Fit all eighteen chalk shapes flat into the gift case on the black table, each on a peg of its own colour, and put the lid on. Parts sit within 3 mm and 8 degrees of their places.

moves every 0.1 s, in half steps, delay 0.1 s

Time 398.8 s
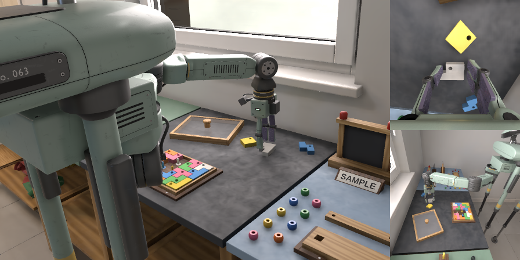C524 R545638538500600500556500583054e461568506

R500506500
hold
R499500502500500500485
hold
R500500500
hold
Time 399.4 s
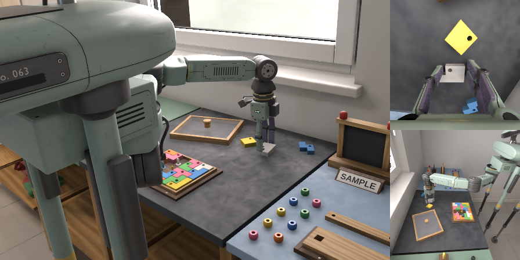C524 R545640538501600500556500583050e461569506

hold
hold
R500496500500500500494
R500480500
R496460499500502500500
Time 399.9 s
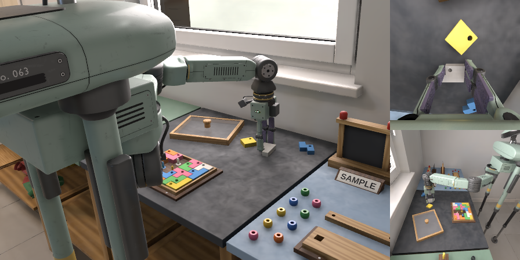C524 R545639538500600500556500583042e461569506

R471446495500504500500
R442446486499506502500
R414464482499506502500
R397486478499508502500
R388498476500508500500
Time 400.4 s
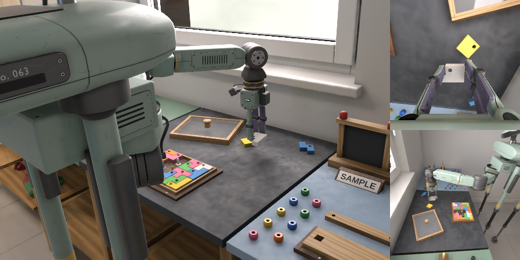C524 R535629535500600500559500581042e450562504

R386500475499508502500
R389500475497508500500e396500463
R389502475497508500500e399504457
R388502476499508502500e401504451
R390500478499508502500e406500445
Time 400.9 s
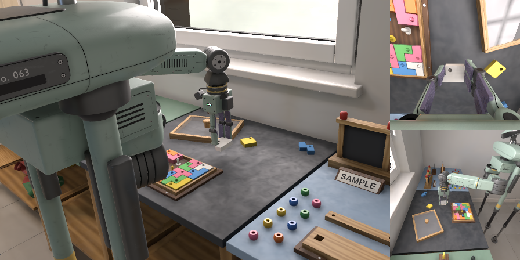C524 R507628529501600500565500576042e423560494

R394502476499508502500
R400504478499508502500
R421510483
R448514489498504499500
R472518493
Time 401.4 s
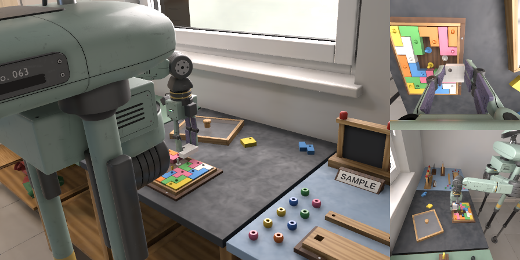C524 R481629523500600500570500572042e402561479

R488516498
R500512500
R503506500
hold
R500500500
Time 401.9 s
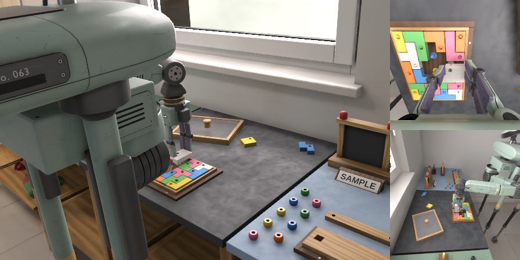C524 R478633522501600500570500571042e399563477

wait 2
R499504502
R497508503500500503500
R499512502
R500516500
R500518500
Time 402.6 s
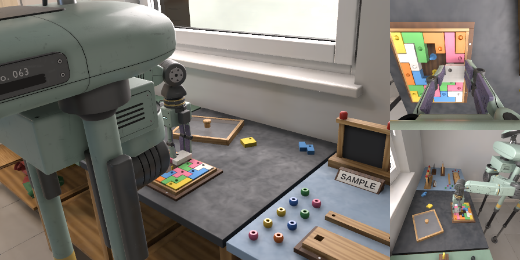C524 R477634522499600500570501571042e399563478

R500518500
R500512500
R500508500
hold
hold
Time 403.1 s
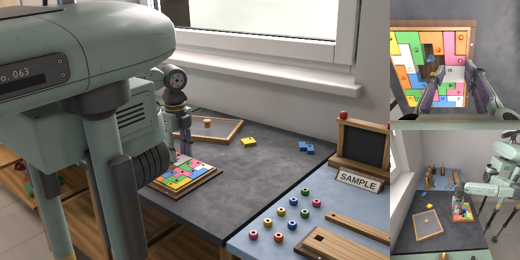C524 R477638522499600500570501571042e399565478

hold
R500500500500500500510
R500500500500500500506
hold
hold
R503490503500502500500
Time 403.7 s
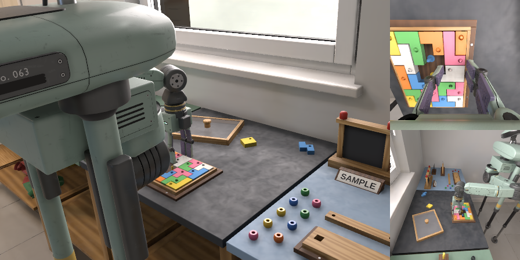C524 R477638522499600500571500571049e399565478

R509474505500504500500
R528466513500524500500
R555474524500556500500
R576484533500582500505
R584494537500590500500
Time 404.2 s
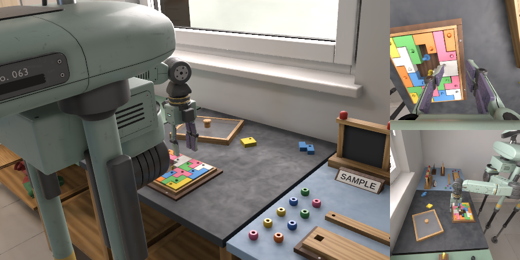C524 R483632525500600500582500557049e404563482

R581498537501592498500
R581500537501592498500
R579500536501590498500
R582500535500590500500
R579500536500590500500
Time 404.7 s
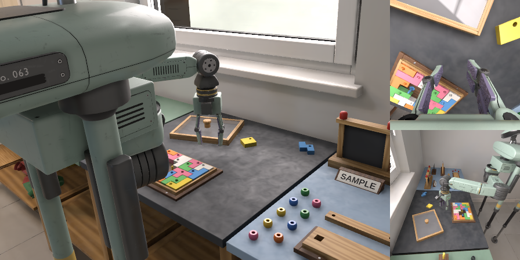C524 R504632535500600500598500479054e422568496

R581500537501590498500
R582502538501592498500
R582502535501590498500
R570508531501578498500
R554514523501560498500
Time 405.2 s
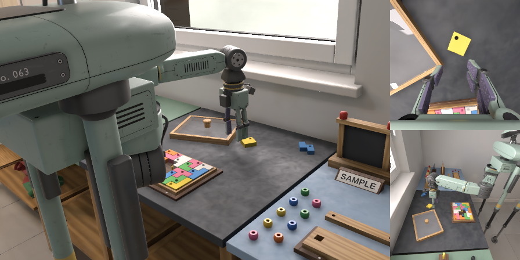C524 R525632544500600499553499415054e444572505

R533516516503540500500
R515516507
R503514503501504498500
R499510502
hold
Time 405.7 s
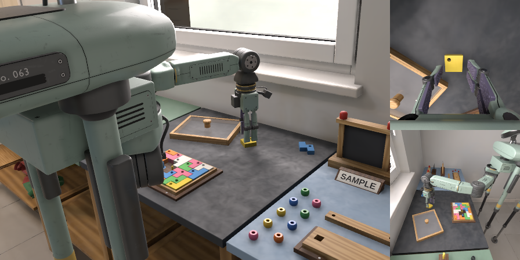C524 R533636548500600500524500403054e452576507

R498502499
hold
hold
hold
R494504501
R490510502
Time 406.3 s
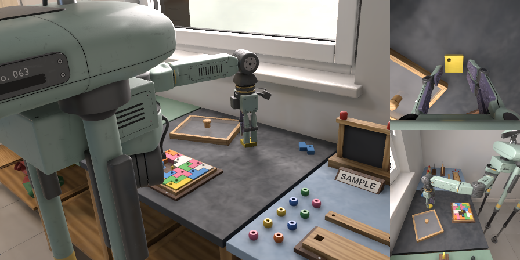C524 R533636548500600500524500403054e452576507

R492516501
R497516500
R500514500
hold
hold
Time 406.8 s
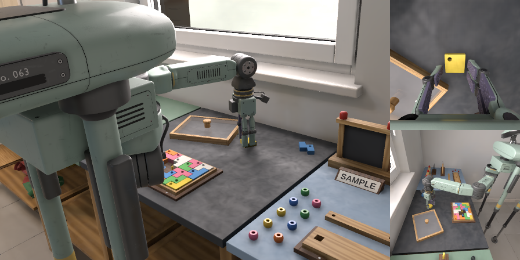C524 R531640548500600500524500403054e451577507

R501500498500500500485
hold
hold
hold
hold
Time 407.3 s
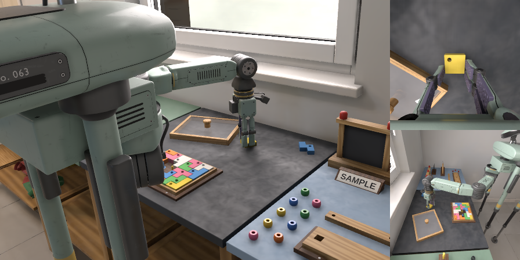C524 R531640548500600500524500403043e451577507

hold
R500498500500500500495
R500480500
R496460499500504500500
R476446488500516500500
R453448475500530500500e449482490
